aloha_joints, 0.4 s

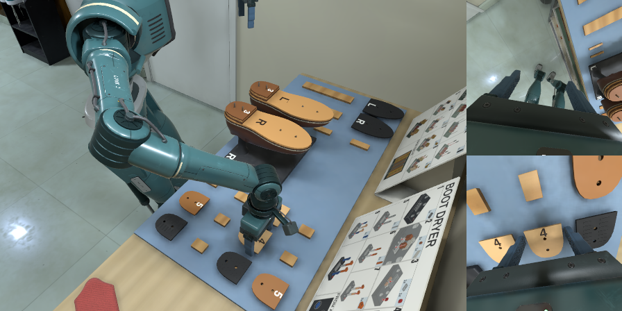R joints 84 75 -115 86 -90 60 -134, 405 -491 30, 0 0 -100, -57 -83 0, 80. L joints 108 59 -95 121 -77 94 -100, 378 230 279, 1 1 -100, 30 -95 0, 92. Torso joints 432. Base. Camera 348 -972 786, -1 72 -70, 100 1 0
[1.884, 1.026, -1.653, 2.114, -1.351, 1.648, -1.751, 0.84, 1.470, 1.305, -1.999, 1.504, -1.563, 1.048, -2.339, 0.72, 0.432, 0.000, 0.000, 0.000]

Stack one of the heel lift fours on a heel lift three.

[1.884, 1.026, -1.653, 2.113, -1.351, 1.648, -1.751, 0.84, 1.469, 1.306, -1.999, 1.505, -1.565, 1.046, -2.337, 0.57, 0.432, 0.000, 0.000, 0.000]
